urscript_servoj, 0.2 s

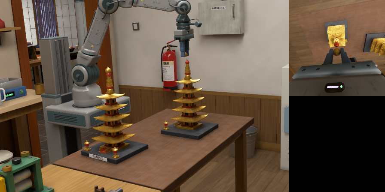R joints -7 21 29 86 -10 76 -141, 505 241 394, 0 0 -100, -5 -100 0, 24. Torso joints 529. Base. Camera 1440 -1442 631, -56 80 -22, 82 57 -6
servoj([-0.1196, 0.3589, 0.5036, 1.4939, -0.1747, 1.3296, -2.4552])
rq_move(199)
set_torso([0.529])
set_base([0.000, 0.000, 0.0000])

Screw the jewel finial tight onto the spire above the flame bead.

servoj([-0.1226, 0.3867, 0.4989, 1.4727, -0.1866, 1.3248, -2.4574])
rq_move(255)
set_base([0.000, 0.000, -0.0002])
